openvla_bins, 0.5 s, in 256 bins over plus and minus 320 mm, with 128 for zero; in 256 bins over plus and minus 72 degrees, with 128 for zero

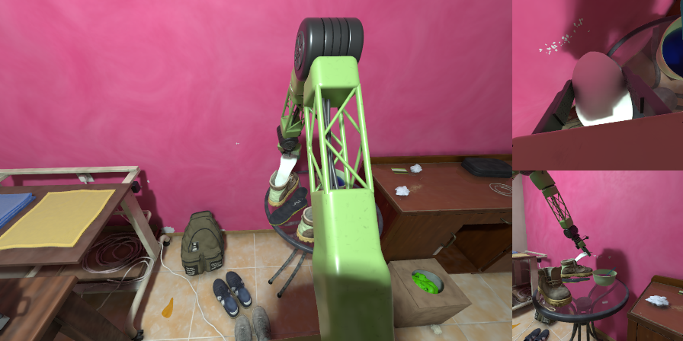R 194 -86 1132, 22 30 93, 91 28 -31, 79. Base. Camera 793, 0 -80 -60

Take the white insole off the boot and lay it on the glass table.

127 105 107 128 128 128 188 128 128 128
